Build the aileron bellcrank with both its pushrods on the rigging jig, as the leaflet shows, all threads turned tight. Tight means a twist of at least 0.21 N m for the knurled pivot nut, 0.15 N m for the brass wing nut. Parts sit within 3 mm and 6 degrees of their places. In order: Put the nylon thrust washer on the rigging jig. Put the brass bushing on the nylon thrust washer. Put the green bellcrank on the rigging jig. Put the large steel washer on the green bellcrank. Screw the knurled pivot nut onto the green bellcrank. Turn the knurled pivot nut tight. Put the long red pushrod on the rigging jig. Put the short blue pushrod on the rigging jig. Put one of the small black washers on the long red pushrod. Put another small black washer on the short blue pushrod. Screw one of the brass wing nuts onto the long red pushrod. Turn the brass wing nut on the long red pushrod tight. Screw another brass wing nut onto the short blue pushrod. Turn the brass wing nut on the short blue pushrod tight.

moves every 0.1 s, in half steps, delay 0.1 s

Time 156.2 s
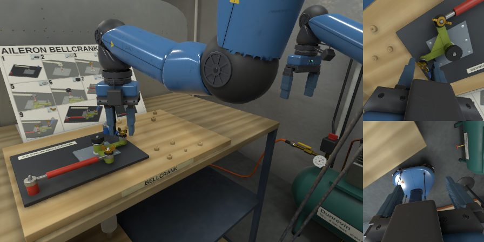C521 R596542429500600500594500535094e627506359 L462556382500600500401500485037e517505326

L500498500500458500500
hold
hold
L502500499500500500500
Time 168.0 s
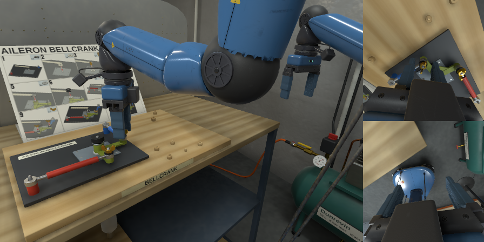C521 R596542429500600500594500535094e627506359 L462557382500600500503500400037e518505325

L500500500500384500500
L500498500500384500500
L500498500500384500500
L500500500500384500500
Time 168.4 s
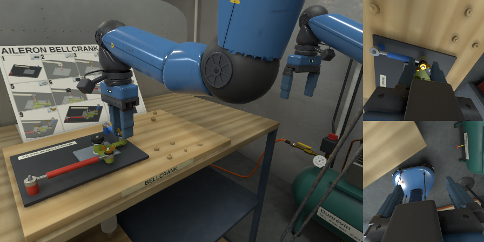C521 R596542429500600500594500535094e627506359 L462557382500600500580500440037e518505325

L500500500500384500500
L500500500500382500500
L500500500500382500500
L500500500500384500500
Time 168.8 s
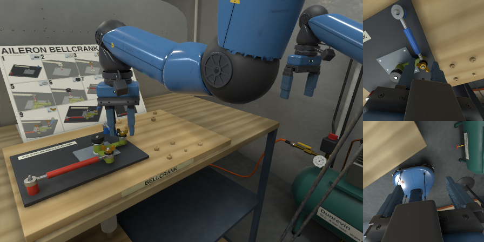C521 R596542429500600500594500535094e627506359 L462557382500600500597500525037e518505325

L500498500502384499500
L502498499502384499500
L501500497500384500500
L499500498500382500500
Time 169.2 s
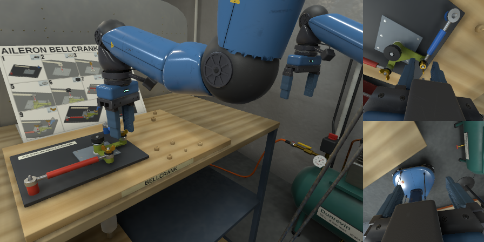C521 R596542429500600500594500535094e627506359 L462557382500600500541500591037e518505325

L500500500500382500500
L500500500500384500500
L500500500500384500500
L500500500500382500500
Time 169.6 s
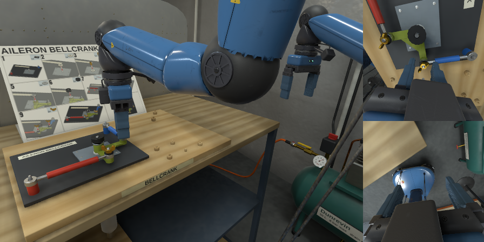C521 R596542429500600500594500535094e627506359 L462557382500600500454500589037e518505325

L500498500500384500500
L500498500500384500500
L500500500500382500500
L500500500500382500500
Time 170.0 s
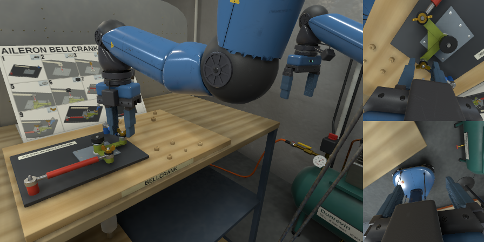C521 R596542429500600500594500535094e627506359 L462557382500600500402500519037e517505326

L500498500500392500463
L500498500500434500500
L502500499500476500500
hold
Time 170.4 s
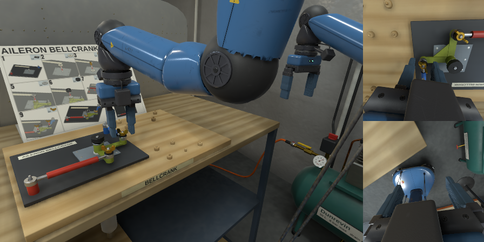C521 R596542429500600500594500535094e627506359 L462556382500600500414500449037e517505326

L500500500
hold
L500500500500510500500
L500500500500550500500
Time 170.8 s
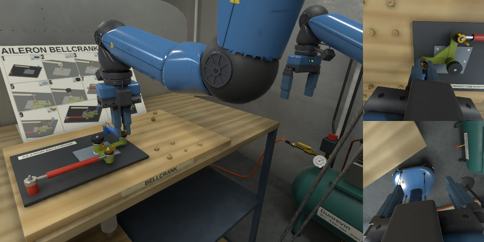C521 R596542429500600500594500535094e627506359 L462557382500600500415500447013e517505326

L500500500500594500500
L500500500500614500500
L500500500502616499500
L500500500502618499500
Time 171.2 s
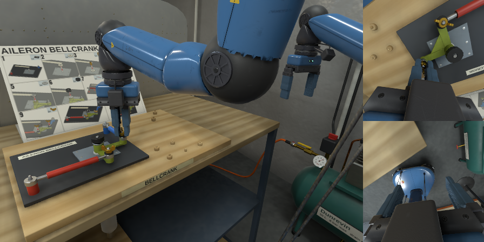C521 R596542429500600500594500535094e627506359 L462557382500600499400500504013e517505326

L500500500500618500500
L500500500500616500500
L502500499500616500500
L502500499500616500500
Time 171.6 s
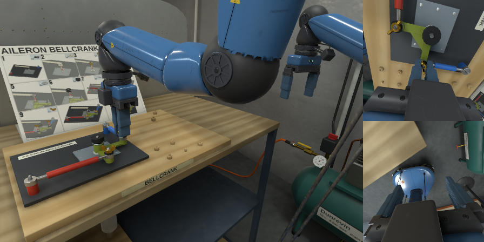C521 R596542429500600500594500535094e627506359 L462557382500600500441500581013e518505325

L502500499500618500500
L502500499500618500500
L502500499499616498500
L502500499499616498500
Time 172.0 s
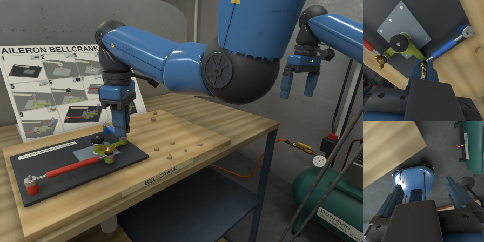C521 R596542429500600500594500535094e627506359 L462557382499600500527500596013e518505325

L502500499500618500500
L502500499500618500500
L500500500500616500500
L500498500500616500500
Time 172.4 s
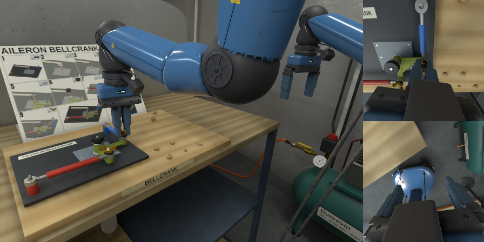C521 R596542429500600500594500535094e627506359 L462557382500600500592500539013e518505325

L500498500500616500500
L500500500500618500500
L499500498500618500500
L499500498500616500500
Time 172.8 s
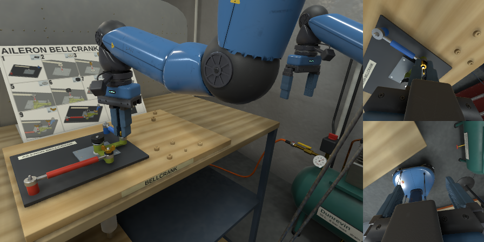C521 R596542429500600500594500535094e627506359 L462557382500600500588500453013e518505325

L500500500500616500500
L500500500500618500500
L500500500500618500500
L500500500500616500500
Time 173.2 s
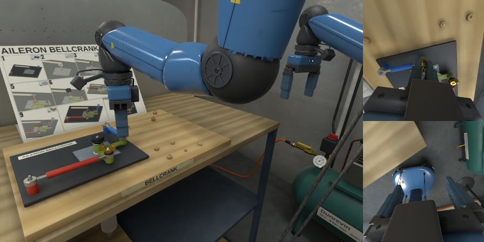C521 R596542429500600500594500535094e627506359 L462557382500600500517500402013e518505325

L500500500500608500500
L500500500500566500500
L500500500502522499500
L500500500502504499500
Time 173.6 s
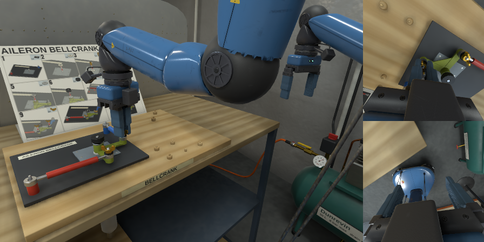C521 R596542429500600500594500535094e627506359 L462557382500600499448499415013e518505325

hold
L500498500500500500524
hold
hold
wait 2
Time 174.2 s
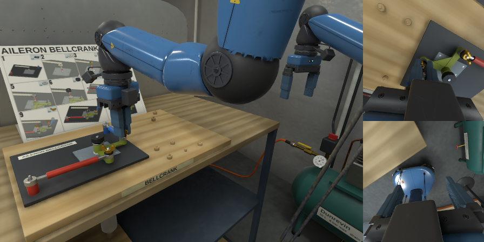C521 R596542429500600500594500535094e627506359 L462557382500600500446500416013e518505325

L500500500
L500500500500492500500
L500500500500458500500
L500500500500420500500
